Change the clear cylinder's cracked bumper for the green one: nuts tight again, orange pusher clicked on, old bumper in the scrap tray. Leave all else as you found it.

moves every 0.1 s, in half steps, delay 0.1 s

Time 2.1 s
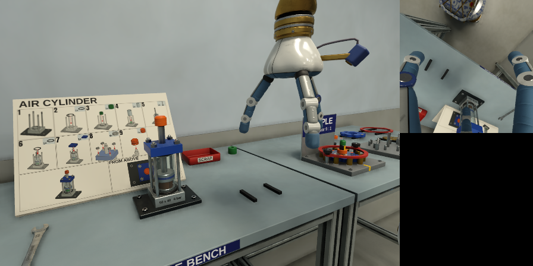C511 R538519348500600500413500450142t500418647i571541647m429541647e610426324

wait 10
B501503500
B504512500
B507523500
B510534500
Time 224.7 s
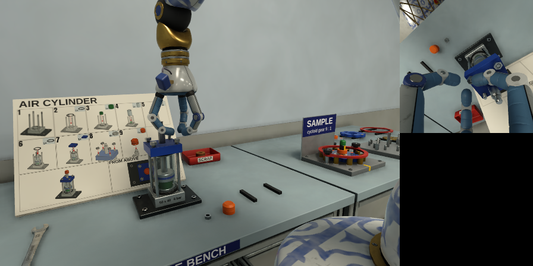C511 R488525374499600500424499565021t500481632i516509632m484510632e540431320

R558516438498514499500
R556534441498516499500
R540562460498518499500
R523586477498518499500
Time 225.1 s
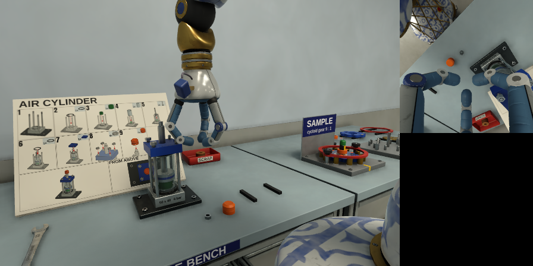C511 R500530362499600500431499573022t500480632i517509632m483510632e550427313

R509600491500516497500
R501600498500516500500
R500590500500514500500
R500576500502512501500
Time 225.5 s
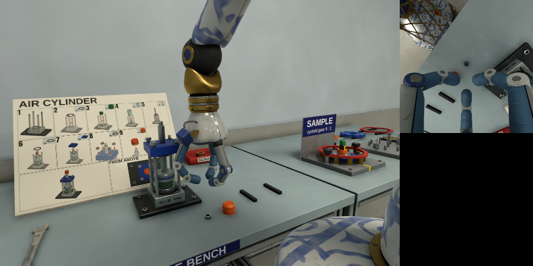C511 R502551360500600500441501581022t500480632i517510632m483510632e543430317

R500554500
R500534500
R502516501
R500506500500500500500
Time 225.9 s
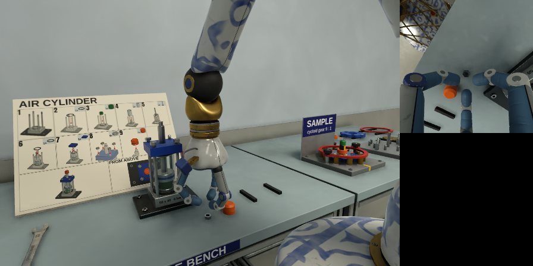C511 R502561360500600500444500583022t500480632i517510632m483510632e535434322

hold
R500498500
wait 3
R500498500
hold
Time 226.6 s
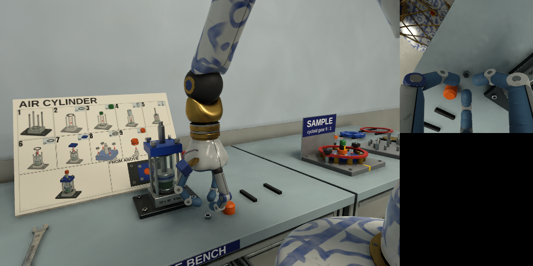C511 R502561360500600500444500583022t500480632i517510632m483510632e535434322

hold
hold
R500512500500498500500
R500524503
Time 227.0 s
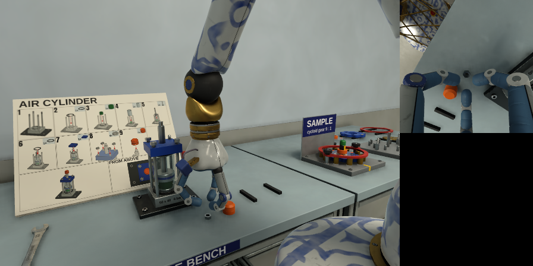C511 R502561360500600500444500583022t500480632i517510632m483510632e535434322

R500530503500496500500
R502532501
R502528501
R500522500
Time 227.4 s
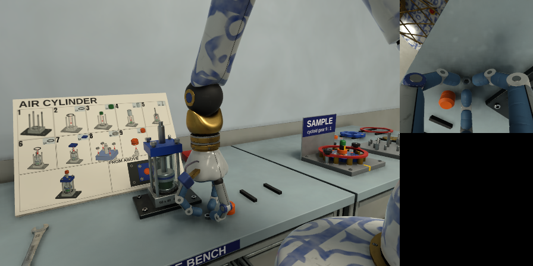C511 R502568360500600500442500582022t500480632i517510632m483510632e531436325

R500512500
hold
Rt500499501i501501501m499500501
hold
Rt500502501i499499501m501499501
Rt500504501i497498501m503498501
Rt500504501
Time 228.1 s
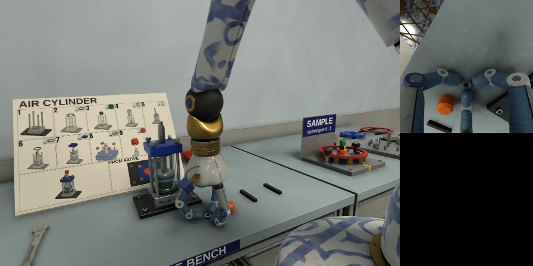C511 R502569361500600500442500582022t500481632i516510632m484510632e530438327

Rt500504501i496498501m504498501
Rt500503501i496498501m504498501
Rt500503501i496498501m504498501
Rt500504500i496498500m504498500
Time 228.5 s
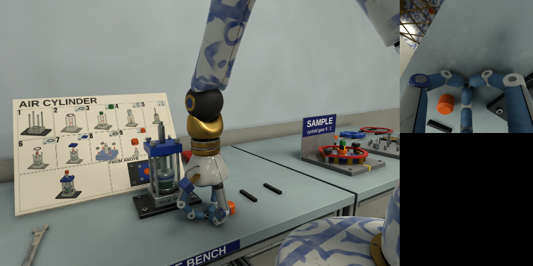C511 R502569361500600500442500582012t500486632i512507632m488507632e530438327

Rt500500499i498499499m501499499
Rt500502498i496498497m504498497
Rt500504497i493496495m507496495
R501502498i494497496m506496496
R501492498t500503498m506497496
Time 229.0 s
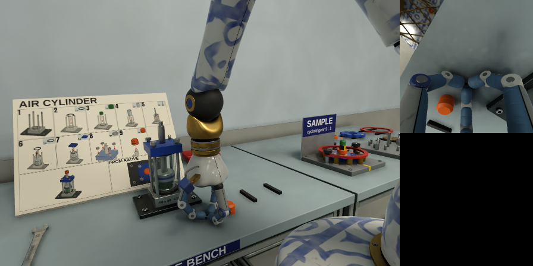C511 R502569361500600500442500582008t500488631i510506631m489506631e530438327

R500480500
R500466500
R500454500
R500436500
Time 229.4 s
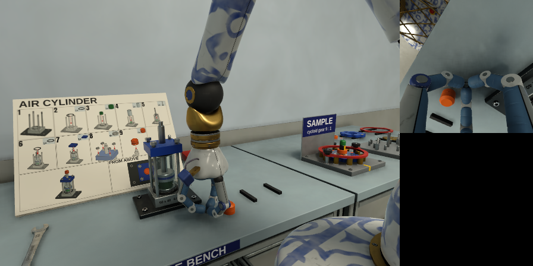C511 R502564360500600500442500582008t500488631i510506631m490506631e532436325

R500418500
R500404500
R500398500498498499500
R502396501
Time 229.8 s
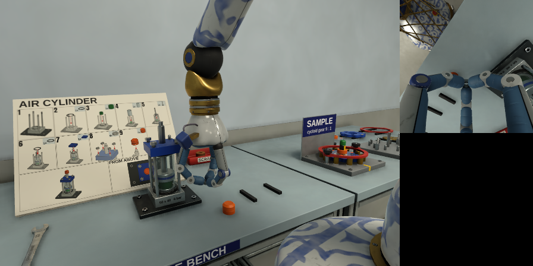C511 R502547360500600501442499581008t500488631i510506631m490506631e542430317

R500396503
R494398508
R486402517
R469420537
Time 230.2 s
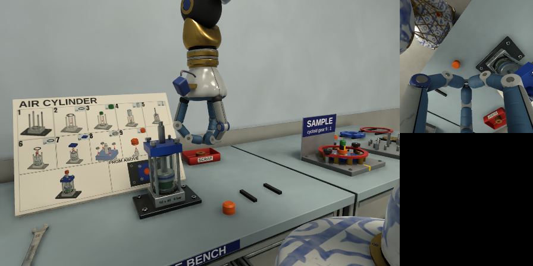C511 R501525362500600500441500581008t500488631i510506631m490506631e553426311

R454442558
R442470576
R438490581e424530549
R438504581e423538551
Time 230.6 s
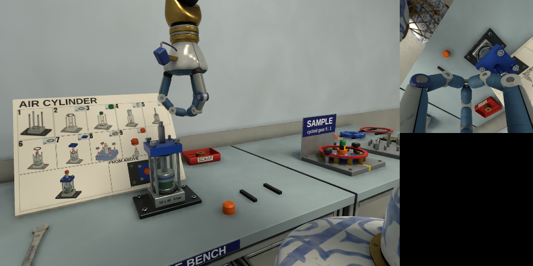C511 R492515374501600499442501581008t500488631i510506631m490506631e547428316

R442512576502498501500
R454530558
R471546538
R486546517
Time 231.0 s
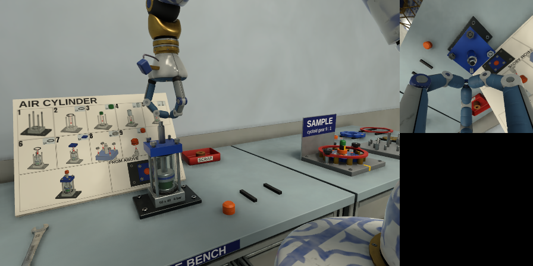C511 R481519388501600499441501581008t500488631i510506631m490506631e532436326

R495534507
R502518501
hold
hold
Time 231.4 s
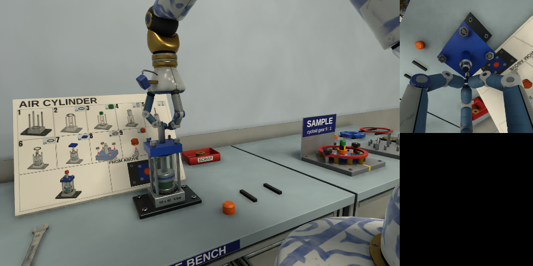C511 R480525389500600500441500581008t500488631i510506631m490506631e529439329

hold
R499508502
R496518502
R496522502
R499518502
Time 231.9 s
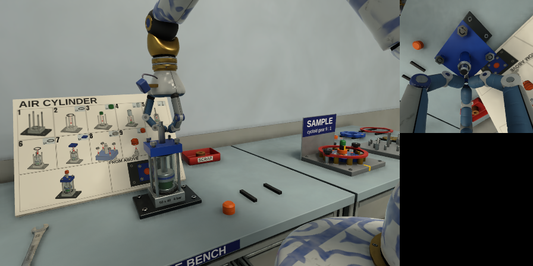C511 R480527389500600500441500581008t500488631i510506631m490506631e529439329

R500514500i495496497
R500512500
R500508500
R500504500t500504498m505497498
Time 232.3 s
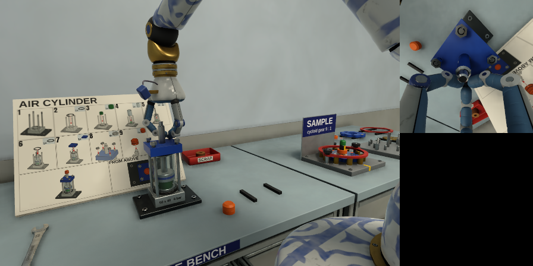C511 R480530389500600500441500581008t500487631i510505631m490506631e528440330

hold
hold
R500502500
R500500500
hold
R500500500
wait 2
R500500500t500502499i497499498m502498498
R500498500t500500499i499500500m501500500
Rt500499500i501501500m499501500
R500496500t500498500i502501500m498501500
R500486500t500497500i503501500m497502500
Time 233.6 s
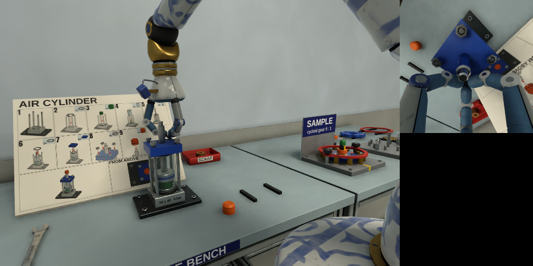C511 R480529389500600500441500581008t500487631i510505632m490506632e528440330

R500474500t500494500i505503500m495503500
R500462500500502500500t500489501i510506500m490506500
R500454500500506500500t500485502i513509501m486508501
R498448506500510500500t500485505i516510506m484509506
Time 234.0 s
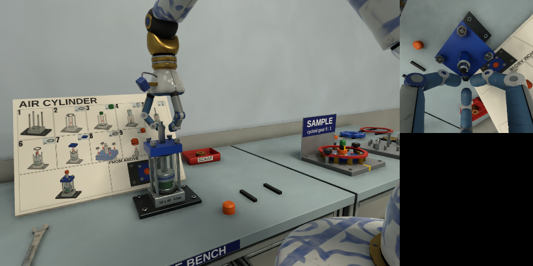C511 R480524389500600500441500581020t500480632i516508632m485509632e529439329

R494448515500512500500t500485510i513508510m487508510
R486466534500514500500t500484512i513508511m484510513
R480492547500516500500t500483509i517510509m483510509
R482522539500516500500t500485504i515509505m485508505
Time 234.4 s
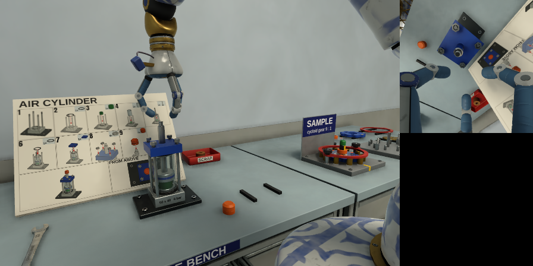C511 R478515393500600500448500586062t500460642i533519641m466520642e529440330

R488540524500514500500
R496538509500510500500i505503501
R499530502500506500500t500497500
hold
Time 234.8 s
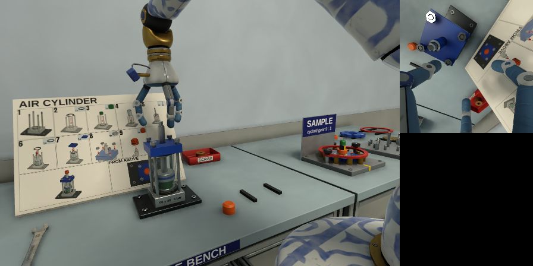C511 R476521399500600500457501590093t500446646i547528646m452527647e524445335

R500504500502502501500
R500504500
R500508500
R500506500
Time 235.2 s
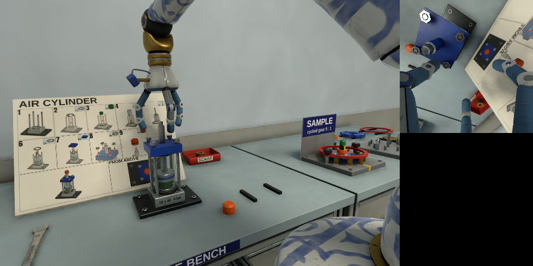C511 R476523399500600500459500591096t500444647i549528647m452528647e524445335

hold
hold
R501508498
R500516500
